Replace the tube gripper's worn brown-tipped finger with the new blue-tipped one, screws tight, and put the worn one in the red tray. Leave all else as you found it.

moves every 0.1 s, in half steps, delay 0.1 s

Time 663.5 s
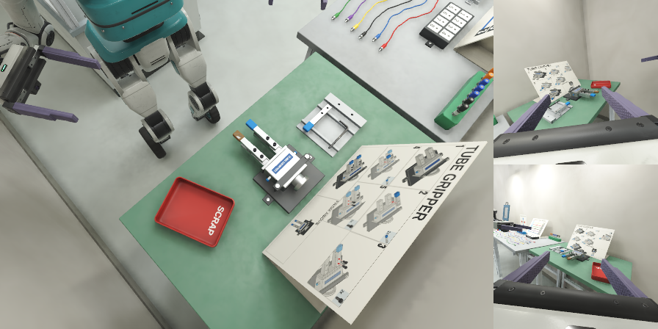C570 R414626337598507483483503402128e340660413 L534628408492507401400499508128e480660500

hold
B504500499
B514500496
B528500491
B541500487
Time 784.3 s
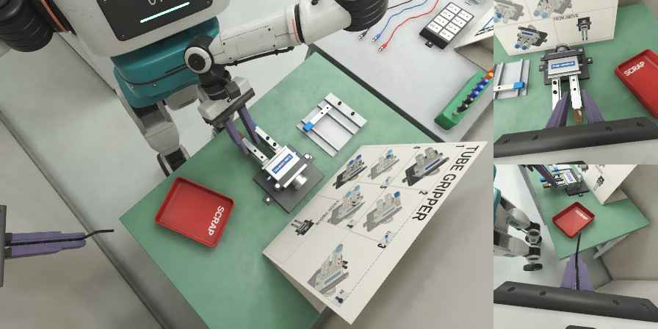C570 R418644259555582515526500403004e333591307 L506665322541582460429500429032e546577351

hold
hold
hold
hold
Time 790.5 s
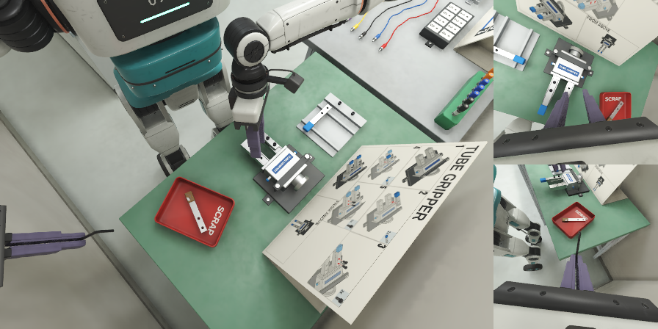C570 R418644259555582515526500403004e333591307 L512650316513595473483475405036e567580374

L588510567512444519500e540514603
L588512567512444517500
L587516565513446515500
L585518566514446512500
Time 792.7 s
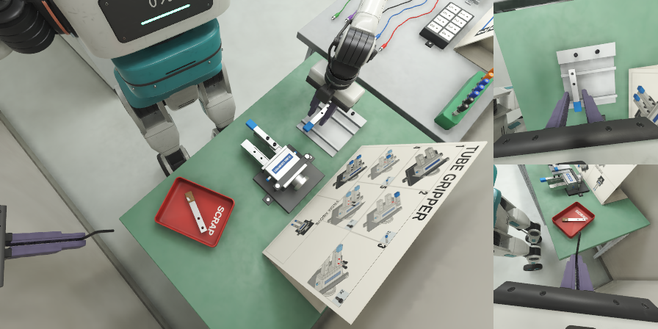C570 R418644259555582515526500403004e333592307 L554670348500600500571500430032e578591418

L500510500
L500504500500498500500
hold
hold
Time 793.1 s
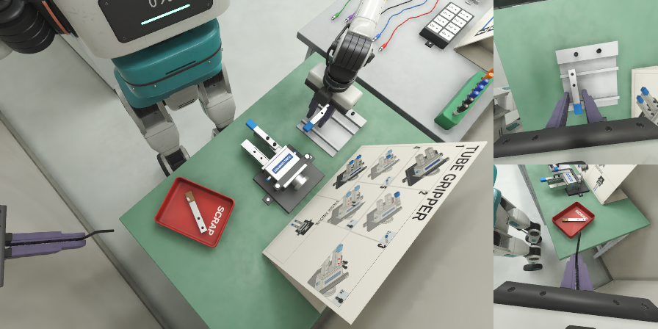C570 R418644259555582515526500403004e333592307 L553673348500600500572500430032e578591418

L500500500500500500468
hold
hold
hold
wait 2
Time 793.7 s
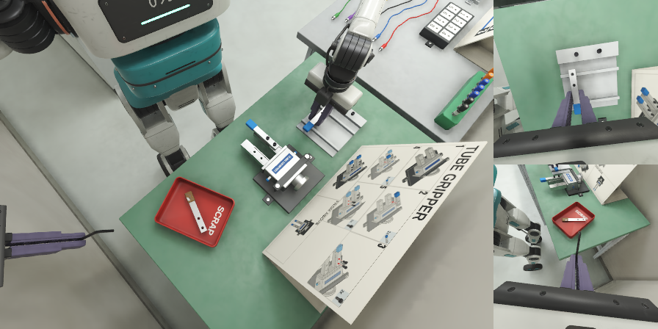C570 R418644259555582515526500403004e333592307 L553673348500600500572500430015e578591418

hold
hold
L500486500
L500470500
L500446500
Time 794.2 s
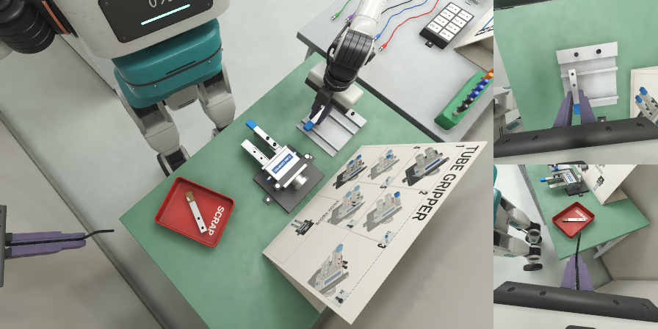C570 R418644259555582515526500403004e333592307 L554671348500600500572500430015e578591418

L495428497500506500500
L469436487502530499500
L439452473502554499500e499472444
L426464462500566500500
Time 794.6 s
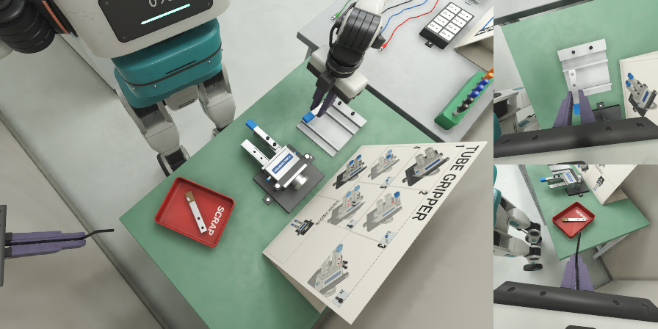C570 R418644259555582515526500403004e333592307 L549657346500600500560500420015e578588417

L424470463501568502500
L424478465501568502500
L424486463500568500500
L424496463500568500500
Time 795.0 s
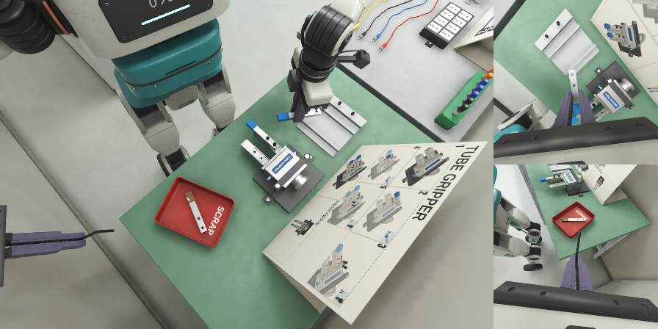C570 R418644259555582515526500403004e333592307 L532651338500600501512500401015e577583400

L424502463499568502500
L424508463499568502500e473496427
L424516463498568501500e466498423
L426524462498568501500
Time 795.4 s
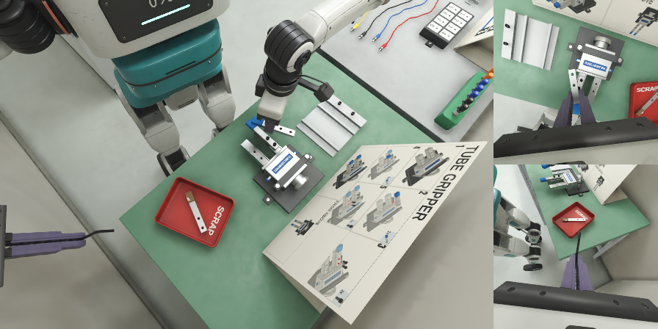C570 R418644259555582515526500403004e333592307 L515652329500600500460501408015e571582382

L431530467501562502500
L458530479500538500500
L486528494498514501500
L498528501
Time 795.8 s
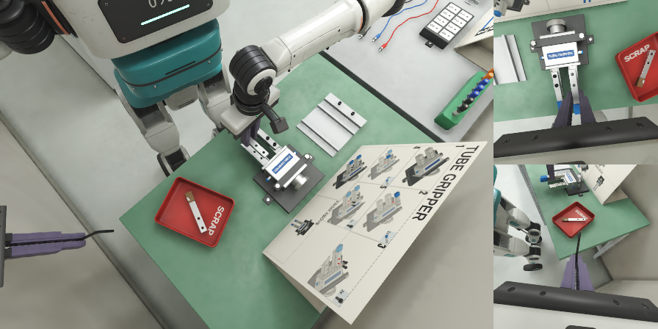C570 R418644259555582515526500403004e333592307 L503659324501600501430501429015e563584368

L502526501
L500516500
hold
hold
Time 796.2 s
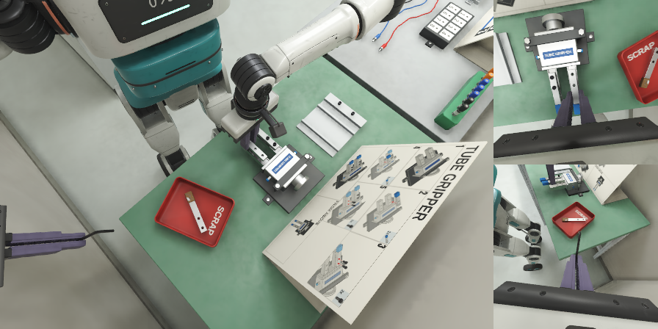C570 R418644259555582515526500403004e333592307 L503663324500600500430500429015e564587368

hold
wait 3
L500508500500498500500
L501516502
L499518502
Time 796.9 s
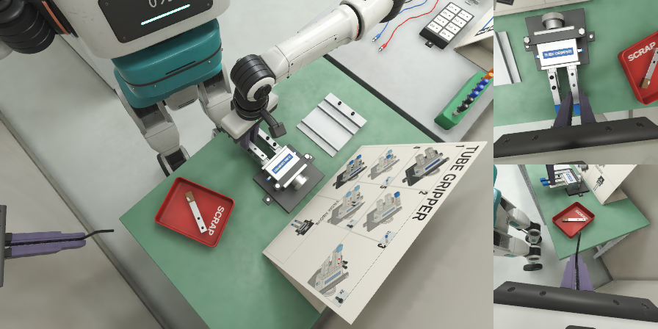C570 R418644259555582515526500403004e333592307 L503664324500600500430500428015e564587368

L500514500
L500508500
hold
hold
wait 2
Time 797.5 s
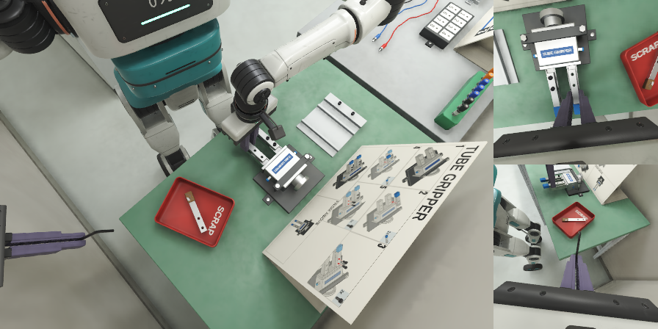C570 R418644259555582515526500403004e333592307 L503667324500600500430500428015e564589367

L500500500500500500515
hold
hold
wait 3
L502488501
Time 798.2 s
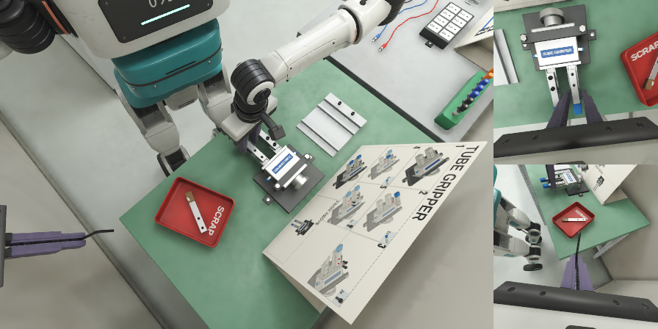C570 R418644259555582515526500403004e333592307 L503667324500600500430500428030e564589367

L505466503
L524460509500500500490
L556474520500498500500
L583490531500496500500
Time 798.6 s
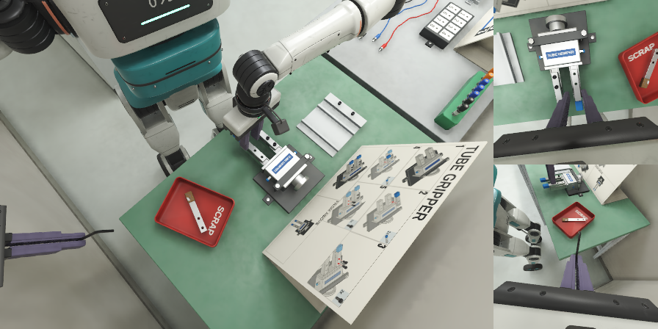C570 R418644259555582515526500403004e333592307 L506661325500600500430500428030e565586370

L595498536
L600502539500498500500e538500597
L602504538502496499500e529498594
L602504538502496499500
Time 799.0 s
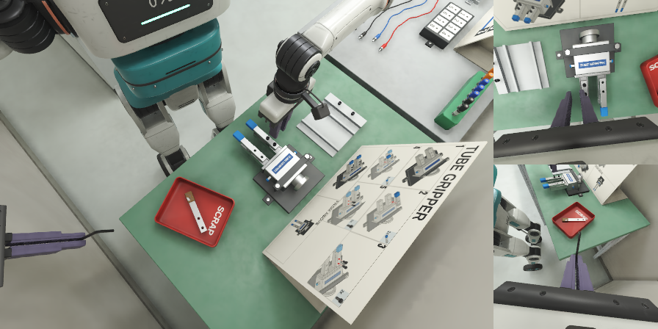C570 R418644259555582515526500403004e333592307 L526660332500600499432499427020e575586390

L602504538502496499500
L602504540499496498500
L600504539499496498500
L600504539
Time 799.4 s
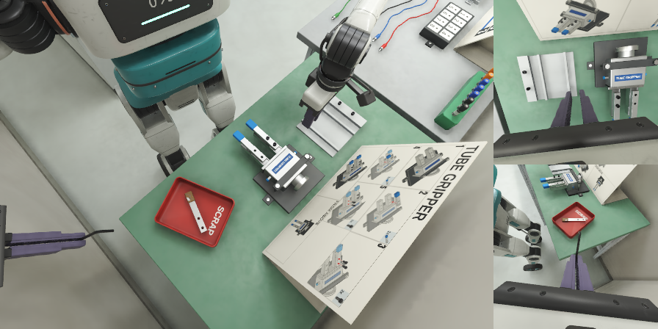C570 R418644259555582515526500403004e333592307 L548661341499600500434499425020e578588410

L602504538502496499500
L602504538
L597506537499496498500
L576516529
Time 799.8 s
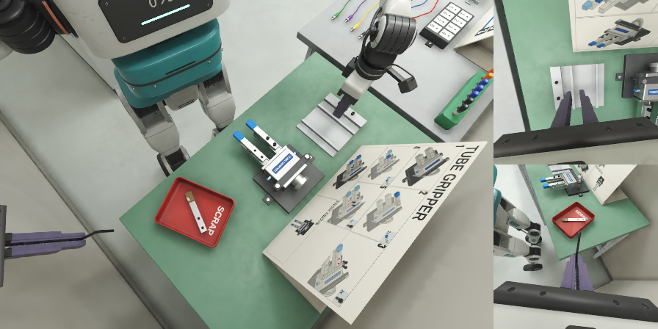C570 R418644259555582515526500403004e333592307 L570662349499600500436499423020e577590424

L545530516e497502509
L519530507e499498498
L506516500
hold
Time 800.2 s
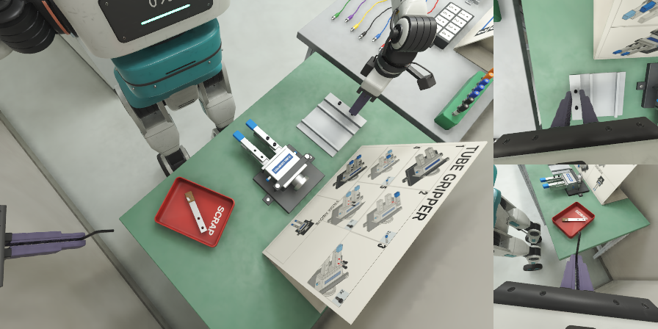C570 R418644259555582515526500403004e333592307 L582667354499600500437500422020e577591428

hold
hold
hold
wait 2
L500510500502500499496
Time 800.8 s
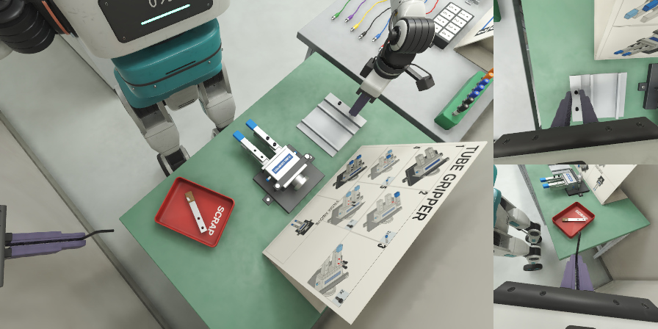C570 R418644259555582515526500403004e333592307 L582667354500600500437500422020e577591428

L498520499
L498522499
L500516500
L500510500
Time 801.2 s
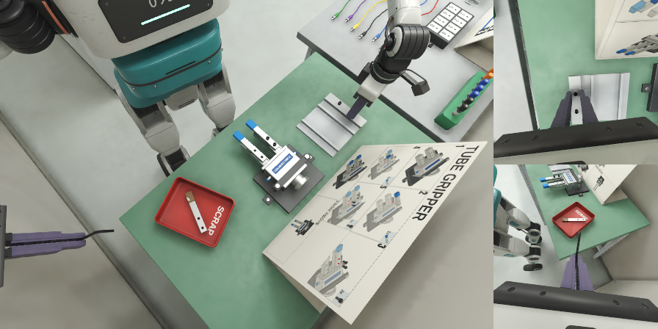C570 R418644259555582515526500403004e333592307 L581671354500600501437501422016e577592427

hold
L500500500
L500498500500500500484
hold
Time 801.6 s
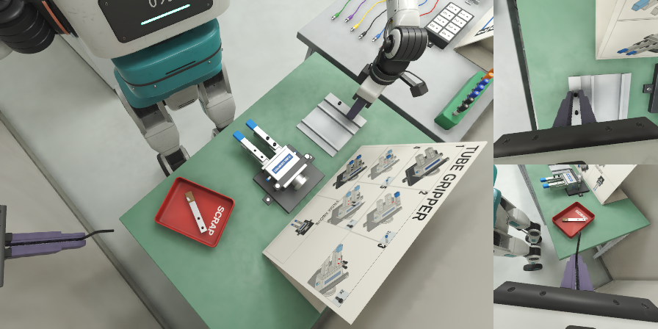C570 R418644259555582515526500403004e333592307 L581672354500600500437501422009e577592427

L500500500
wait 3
L500482500
L500462500
L495440497500496500500
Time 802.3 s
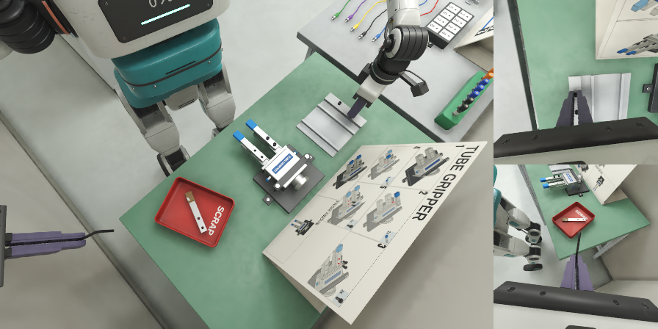C570 R418644259555582515526500403004e333592307 L582670354500600500437501422008e577592427

L485428492500492500500
L459446477501482502500
L434472462501472502500
L418488452500466500500
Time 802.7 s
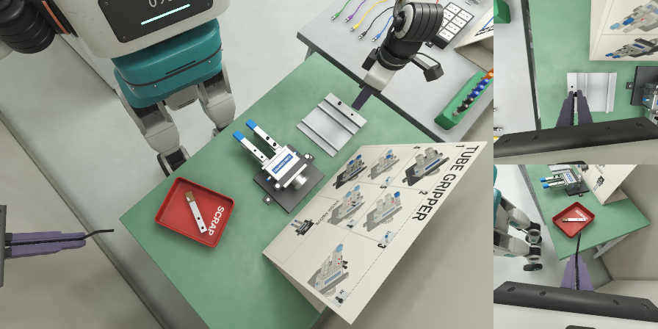C570 R418644259555582515526500403004e333592307 L577657351500600500443500418008e577589426

L412494452500464500500e505484440
L412496452500462500500
L411496450500460500500
L409496450499462502500
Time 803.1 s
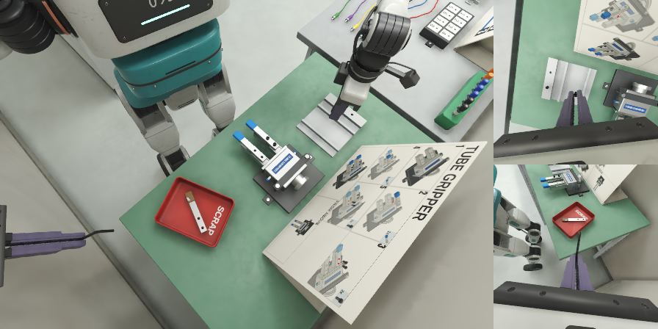C570 R418644259555582515526500403004e333592307 L559655341501600500467501406008e578586413

L411494450499462502500
L411494450500462500500
L411496450500462500500e478486415
L411496450499460502500e470484415
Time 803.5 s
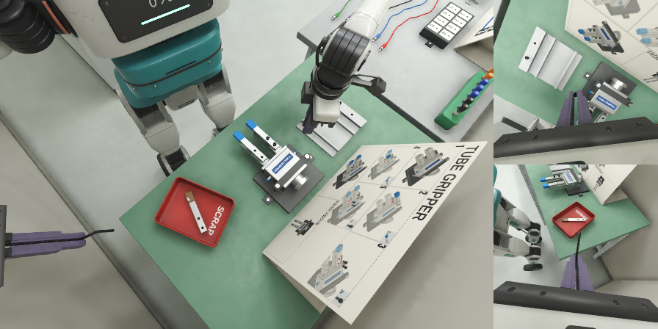C570 R418644259555582515526500403004e333592307 L539654329501600501496501400008e576584394

L414494451499460502500
L416496452498464501500
L424502456498468501500
L449516472500478500500
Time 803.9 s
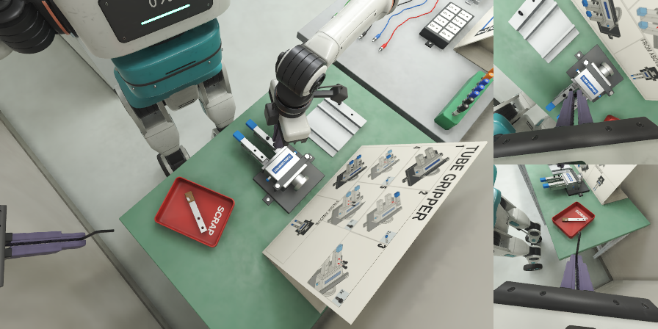C570 R418644259555582515526500403004e333592307 L520653319500600500525500403008e568581376

L478526488500490500500
L493520498499496502500
hold
hold
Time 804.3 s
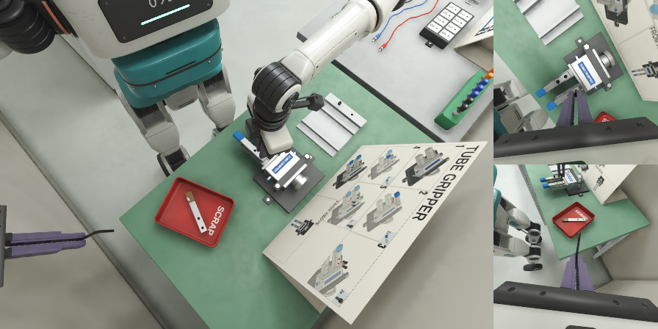C570 R418644259555582515526500403004e333592307 L512657315500600500535500406008e564583369

hold
hold
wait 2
L502510499
L502518499
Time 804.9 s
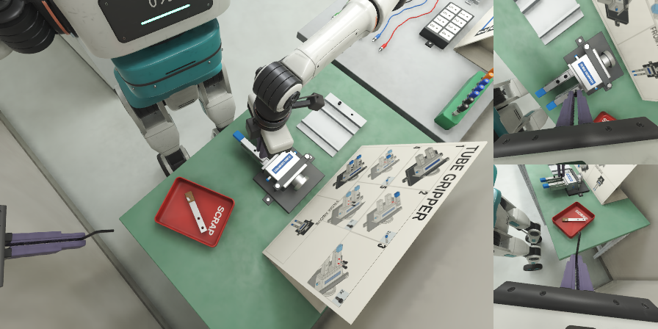C570 R418644259555582515526500403004e333592307 L513657315500600500535500406008e564583369

L500518500
L499514498
L499514498
L500512500
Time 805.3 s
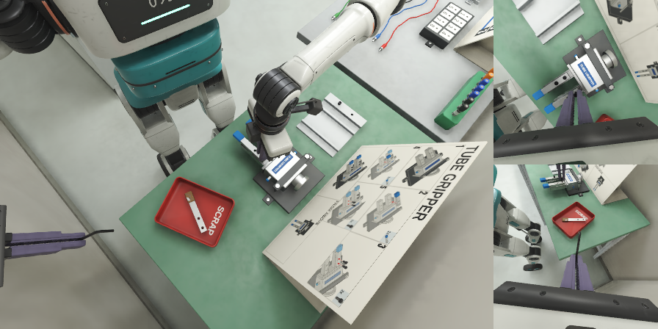C570 R418644259555582515526500403004e333592307 L513661315500600500535500406008e564585369

L500512500
L500512500
L500508500499500498500
hold
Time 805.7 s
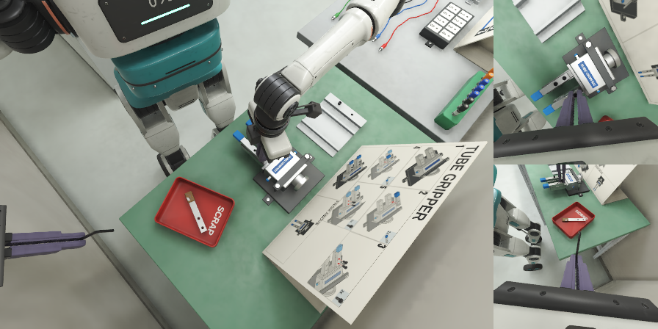C570 R418644259555582515526500403004e333592307 L513663315499600501535501406008e564586369

hold
L502504499500544500500
L502504499500590500500
L502504499500604500500
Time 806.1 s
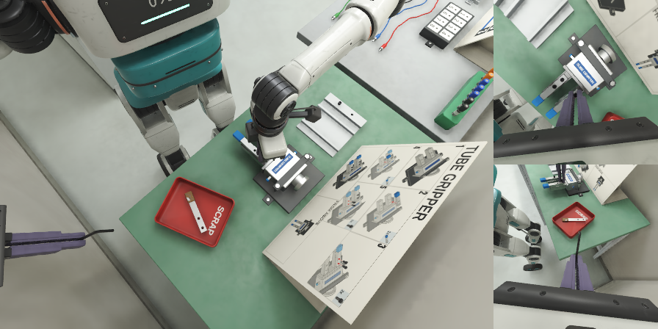C570 R418644259555582515526500403004e333592307 L513663315500600500513500401008e564586368

L502504499500606500500e500500500
L502504499500606500500
L502504499500606500500
L502504499500606500500
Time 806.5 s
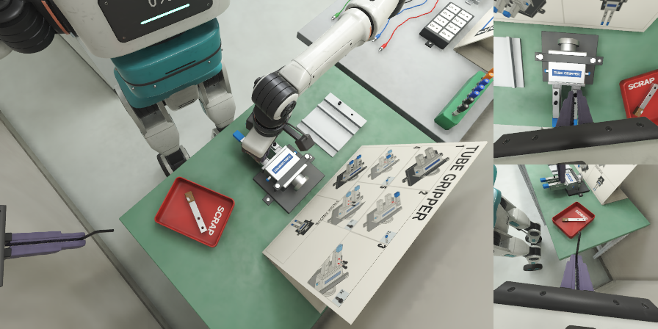C570 R418644259555582515526500403004e333592307 L513663315500600500438500421008e564587368

L502504499500606500500
L502504499500606500500
L502504499500606500500e500500500
L502504499500606500500
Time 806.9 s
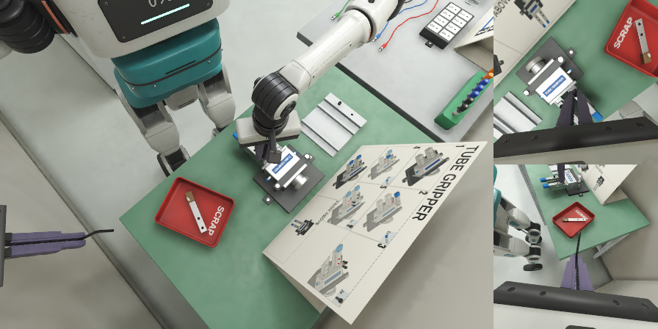C570 R418644259555582515526500403004e333592307 L513664315500600500401500489008e564588368

L502504499500608500500
L502504499500608500500
L502504499500606500500
L502504499500606500500
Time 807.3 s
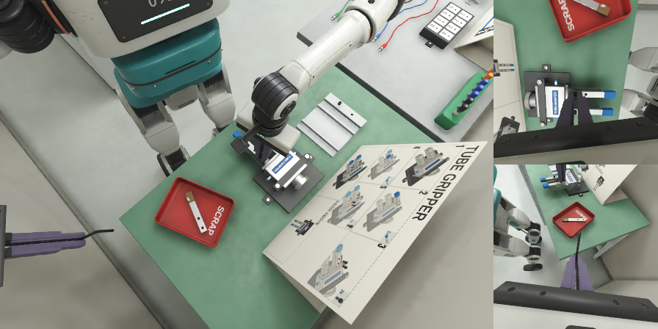C570 R418644259555582515526500403004e333592307 L513664315500600500424500565008e564588368

L502504499500606500500e500500500
L502504499500606500500
L502504499500606500500
L502504499500606500500
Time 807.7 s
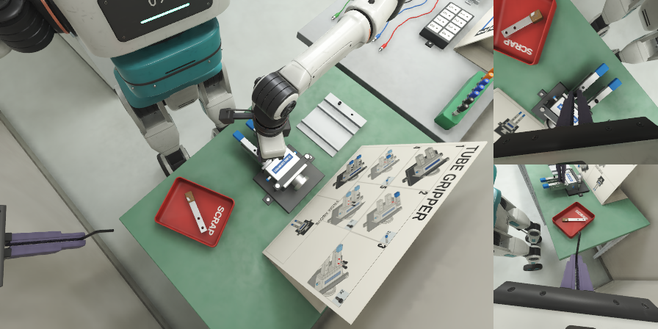C570 R418644259555582515526500403004e333592307 L513664315500600500493500600008e565588369

L502504499500606500500
L502504499500606500500e497498497
L502504499499606498500
L502504499499606498500
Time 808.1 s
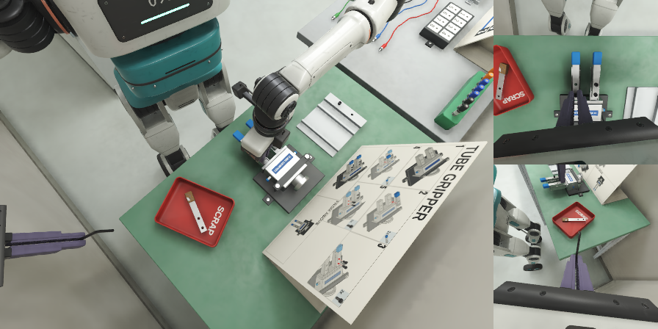C570 R418644259555582515526500403004e333592307 L513664315500600500567500575008e565589369

L502504499500606500500
L502504499500606500500
L502504499500606500500
L502504499500606500500
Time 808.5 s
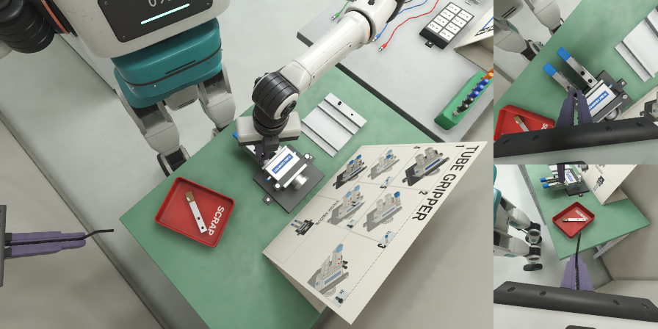C570 R418644259555582515526500403004e333592307 L513664315500600500600500504008e565589369

L502504499499600498510
L502504499499562498505
L502504499500522500500
hold
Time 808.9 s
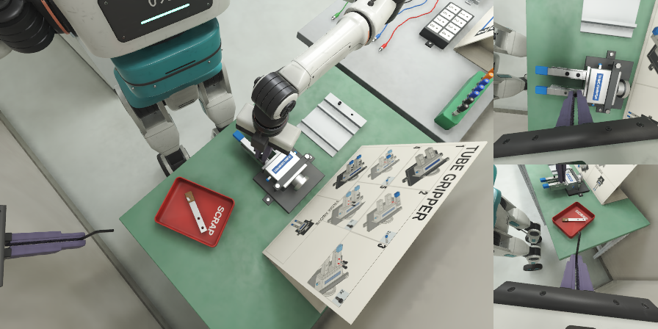C570 R418644259555582515526500403004e333592307 L513664315500600500586500449014e565590369

L500502500500494500500e497494497
L500498500500456500500e497492497
L500498500500414500500
L502498499500398500500
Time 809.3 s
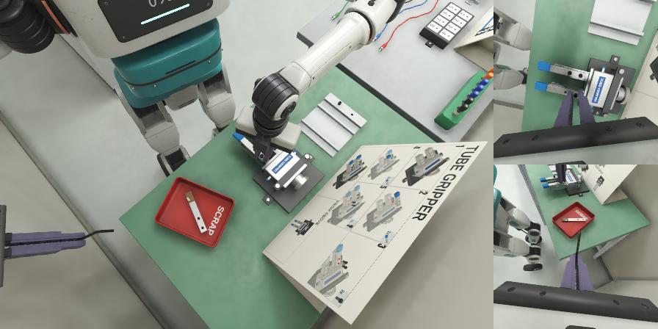C570 R418644259555582515526500403004e333592307 L513664315500600500595500470013e565589369

L500500500500396500500
L499500498500394500500
L500500500500394500500e497496497
L500500500500394500500
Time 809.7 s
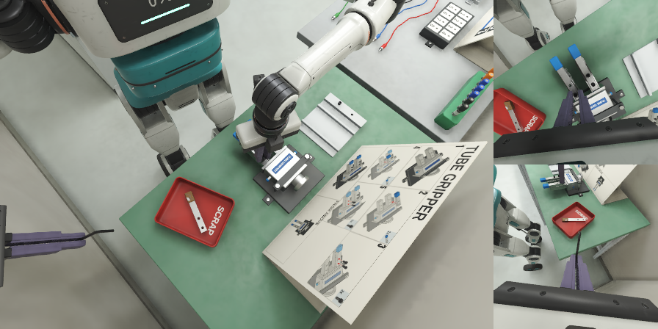C570 R418644259555582515526500403004e333592307 L513664315500600500588500548013e565590369

L498500501500394500500
L500500500500394500500
L500500500500394500500e500494500
L500498500500394500500
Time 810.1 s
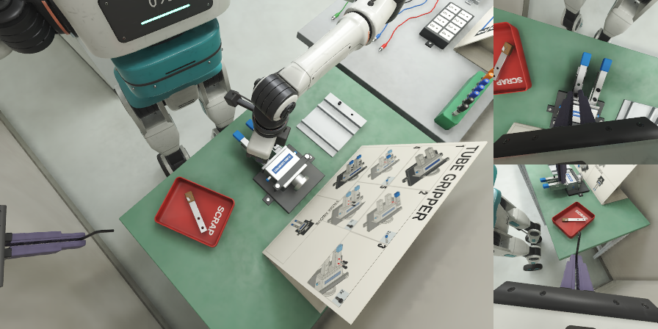C570 R418644259555582515526500403004e333592307 L513664315500600500516500599013e564589368

L500498500498394501500
L500500500498394501500
L500500500500396500500
L500500500500396500500e497494497
